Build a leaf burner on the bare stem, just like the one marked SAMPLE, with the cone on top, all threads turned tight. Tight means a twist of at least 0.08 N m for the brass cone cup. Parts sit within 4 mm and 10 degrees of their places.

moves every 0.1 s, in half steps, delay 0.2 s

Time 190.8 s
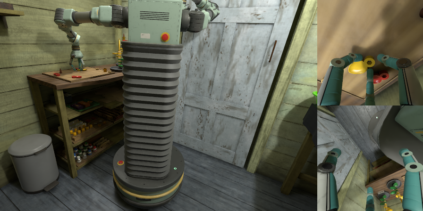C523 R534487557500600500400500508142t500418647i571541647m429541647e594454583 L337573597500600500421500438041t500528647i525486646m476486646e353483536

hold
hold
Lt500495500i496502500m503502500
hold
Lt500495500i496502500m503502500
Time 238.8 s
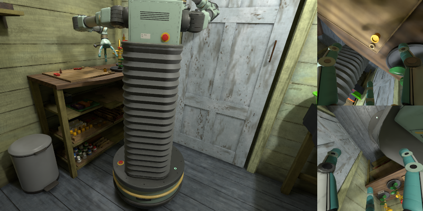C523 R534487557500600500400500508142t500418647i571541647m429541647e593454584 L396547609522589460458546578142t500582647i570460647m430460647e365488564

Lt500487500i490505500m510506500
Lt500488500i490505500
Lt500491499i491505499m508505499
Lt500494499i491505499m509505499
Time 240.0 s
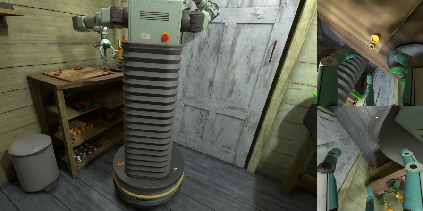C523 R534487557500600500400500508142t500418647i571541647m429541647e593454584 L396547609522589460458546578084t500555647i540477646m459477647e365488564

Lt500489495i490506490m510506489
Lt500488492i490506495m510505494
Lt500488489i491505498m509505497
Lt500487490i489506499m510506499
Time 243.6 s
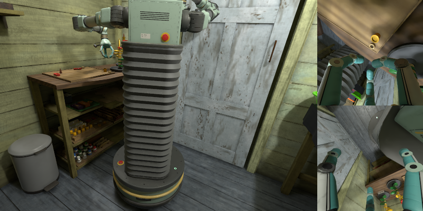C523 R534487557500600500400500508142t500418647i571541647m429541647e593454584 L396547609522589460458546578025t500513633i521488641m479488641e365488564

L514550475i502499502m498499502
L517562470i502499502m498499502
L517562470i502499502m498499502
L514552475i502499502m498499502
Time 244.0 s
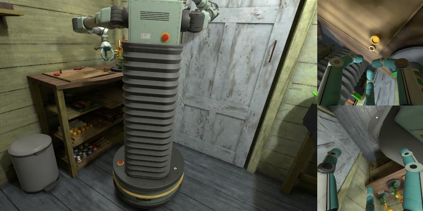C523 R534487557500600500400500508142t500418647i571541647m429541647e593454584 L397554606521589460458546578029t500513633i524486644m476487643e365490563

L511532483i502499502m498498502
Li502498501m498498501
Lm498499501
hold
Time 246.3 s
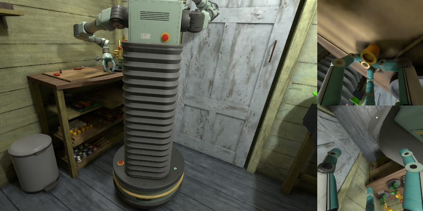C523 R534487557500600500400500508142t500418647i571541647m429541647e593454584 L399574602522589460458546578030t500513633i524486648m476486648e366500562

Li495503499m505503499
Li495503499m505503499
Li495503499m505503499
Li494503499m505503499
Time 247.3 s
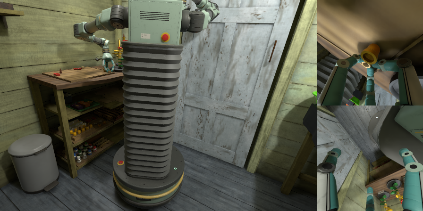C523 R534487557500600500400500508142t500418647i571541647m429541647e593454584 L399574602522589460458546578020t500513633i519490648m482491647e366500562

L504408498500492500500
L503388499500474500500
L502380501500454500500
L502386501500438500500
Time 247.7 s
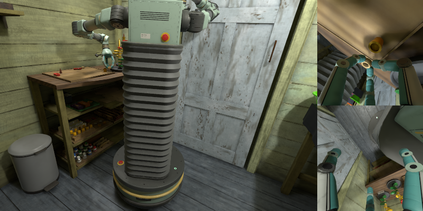C523 R534487557500600500400500508142t500418647i571541647m429541647e593454584 L399564602522589460456545578021t500513633i519490648m482490647e364495560

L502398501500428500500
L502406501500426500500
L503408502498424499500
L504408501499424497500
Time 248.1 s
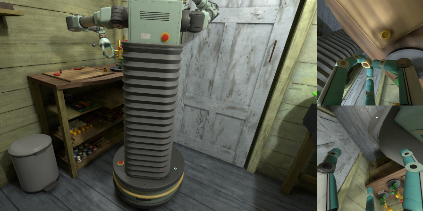C523 R534487557500600500400500508142t500418647i571541647m429541647e593454584 L400543603534589471432545558021t500513633i518490648m482489647e359488553

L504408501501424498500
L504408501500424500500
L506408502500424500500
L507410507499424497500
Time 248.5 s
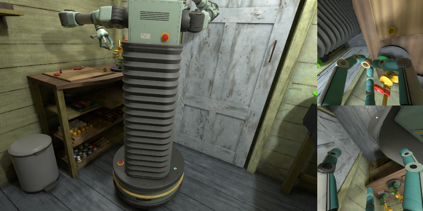C523 R534487557500600500400500508142t500418647i571541647m429541647e593454583 L400527605544589490413545520021t500513633i518490648m482489647e355483543

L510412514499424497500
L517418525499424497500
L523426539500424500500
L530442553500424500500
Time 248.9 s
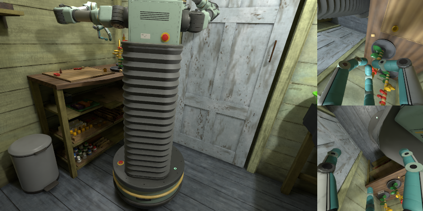C523 R534487557500600500400500508142t500418647i571541647m429541647e593454583 L401510607544589512414545476011t500513633i510490645m490490645e353478536

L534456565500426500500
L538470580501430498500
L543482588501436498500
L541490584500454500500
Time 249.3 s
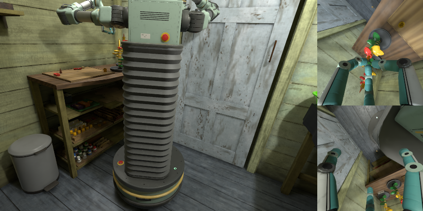C523 R534487557500600500400500508142t500418647i571541647m429541647e593454583 L406499617533589531435545439011t500513632i510490645m490490644e355479544

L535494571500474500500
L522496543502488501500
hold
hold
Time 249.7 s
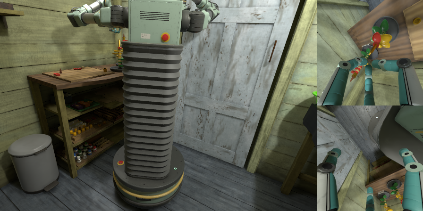C523 R534487558500600500400500508142t500418647i571541647m429541647e593454583 L412497633522589539457545422011t500513632i510490645m490490644e363480561

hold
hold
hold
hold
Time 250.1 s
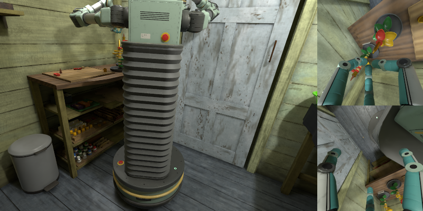C523 R534487557500600500400500508142t500418647i571541647m429541647e593454584 L413497635521589540459545421011t500513632i510490645m490490644e364480563

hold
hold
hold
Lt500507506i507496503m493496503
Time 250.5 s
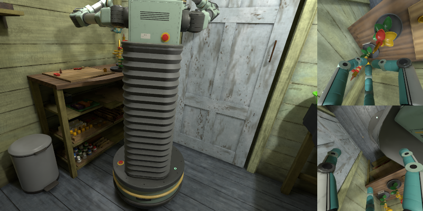C523 R534487557500600500400500508142t500418647i571541647m429541647e593454583 L413497635521589540458545421011t500513632i510490645m490490644e364480563

Lt500527515i525487507m475488507
Lt500552517i543478507m457479507
Lt500556508i544478502m456479502
Lt500543499i538481496m463482497
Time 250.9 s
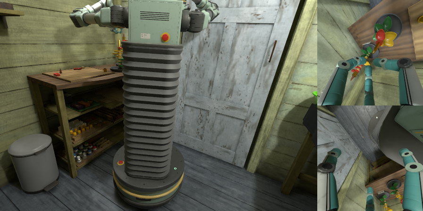C523 R534487557500600500400500508142t500418647i571541647m429541647e593454584 L413497635521589540458545421028t500521640i517486648m483486648e364480563

Lt500520497i524488494m475487494
Lt500508498
Lt500503499i506497497
Lt500503499
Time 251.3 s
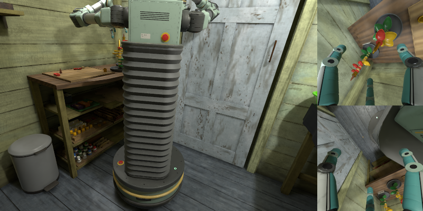C523 R534487557500600500400500508142t500418647i571541647m429541647e593454584 L413497635521589540458545421137t500579648i565462649m435463649e364480563

L505494489t500491500i495503500m505503500
L514490468t500487500i490506500m510506500
L527486444500504500500i490506500
L544482421499510502500t500492499i491505499m508505499
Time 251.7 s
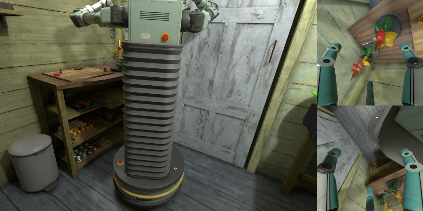C523 R534487557500600500400500508142t500418647i571541647m429541647e593454584 L414497635521589540458545421142t500581647i569460647m430460647e364480563

L566484414496522502500t500494499i491505499m509505499
L593492427492542505500t500495500i491505500m509505500
L609502450491560506500t500495500i490506500m510506500e536492559
L612510471490570508500t500493500i489506500m511506500e549492575
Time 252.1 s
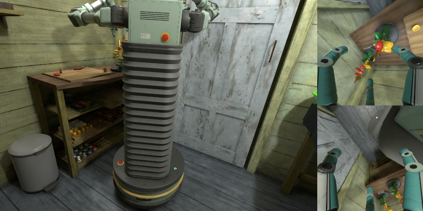C523 R534487557500600500400500508142t500418647i571541647m429541647e593454584 L420495623523589539453545424115t500566647i556468647m443467647e362479561

Re501502498 L606510481491574511500t500492500i490506500m510506500e556490575
L600510482492576512500t500492500i490506500m510506500
L597512482492576512500t500492500i490506500m510506500
L597514482495574511500t500492500i490506500m510506500
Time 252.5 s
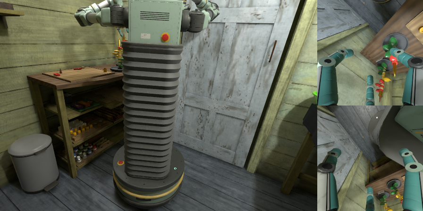C523 R535487558500600500400500508142t500418647i571541647m429541647e593454583 L440496615530593522424538447092t500558647i544475647m455474647e370477572

L596520484497574512500t500492500i489506500m511506500
L595530483498574513500t500489500i491505500m510505500
L589540484500574514500t500488500i495502500m505503500
L584550485503574514500t500488500i497501500m503502500
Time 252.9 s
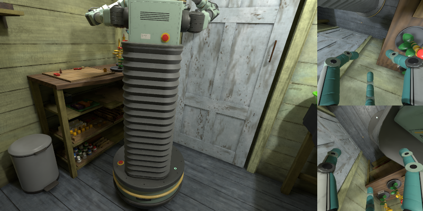C523 R534487557500600500400500508142t500418647i571541647m429541647e593454584 L458500612529596504405529488067t500549647i533481647m466481647e383475586

L576558485504576512500t500498500i498501500m502501500
L566568486507576512500t500497499i493504498m507504498
L556576487507574512500t500495500i500501500m501500500
L546584487508574510500t500494499i496503499m504502499
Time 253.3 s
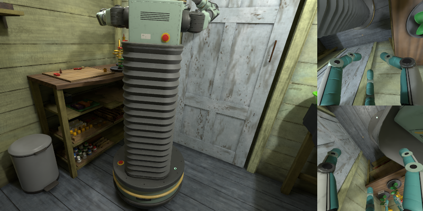C523 R535487558500600500400500508142t500418647i571541647m429541647e593454584 L474509609519598493408521534050t500536647i527484647m472484647e399474596

L538588489509574508500t500499501i503499501m497498501
L528592490512574508500t500499500
L523594491513574506500
L521600490513574506500t500498500
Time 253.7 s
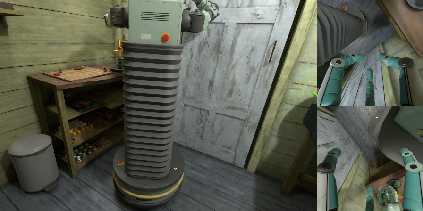C523 R535487557500600500400500508142t500418647i571541647m429541647e593454584 L482522607509599490430513570043t500532646i524486646m476486646e410478601

L521612490514570504500
L523630491512560503500
L521644490509544501500
L521652490
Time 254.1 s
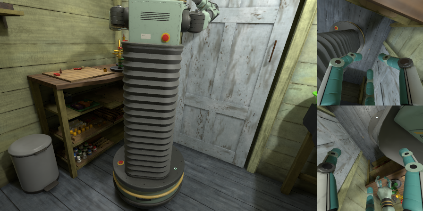C523 R535487557500600500400500508142t500418647i571541647m429541647e593454584 L486541606501600495470505595046t500531646i527485647m473484647e416484603

L517654489503508499500
L513656492
L510656492
L508656491
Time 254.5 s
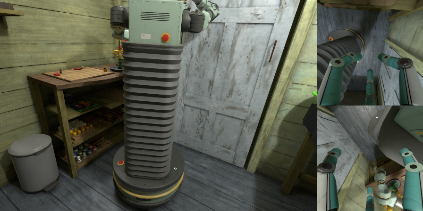C523 R535487557500600500400500508142t500418647i571541647m429541647e593454584 L491572605500600500495500600046t500531647i527485647m473484647e422500602

L505654492
L504654491
L503648492
L503636492
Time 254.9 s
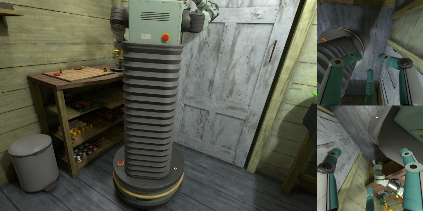C523 R535487557500600500400500508142t500418647i571541647m429541647e593454584 L493601603499600500495500600046t500531647i527485647m473484647e427519596

L503618495
L502594497
L501566496
L499534497
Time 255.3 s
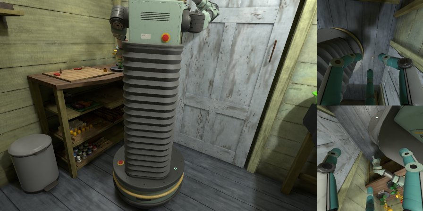C523 R535487557500600500400500508142t500418647i571541647m429541647e593454584 L493625602499600500495500600046t500531647i527485647m473484647e434535587

hold
hold
hold
hold
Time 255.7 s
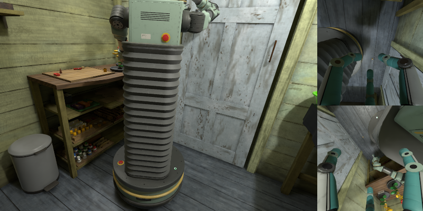C523 R535487557500600500400500508142t500418647i571541647m429541647e593454584 L493637602500600500495500600046t500531647i527485647m473484647e437540583

hold
L498498499
L496498499
hold
L498496499
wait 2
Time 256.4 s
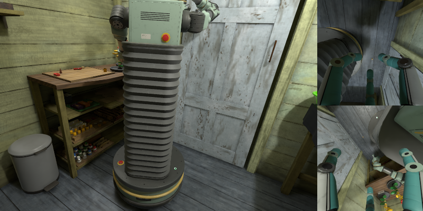C523 R535487557500600500400500508142t500418647i571541647m429541647e593454584 L493637602500600500495500600046t500531647i527485647m473484647e437540583

hold
B500499497
B501498492
B501497484
B501496477
B501495470
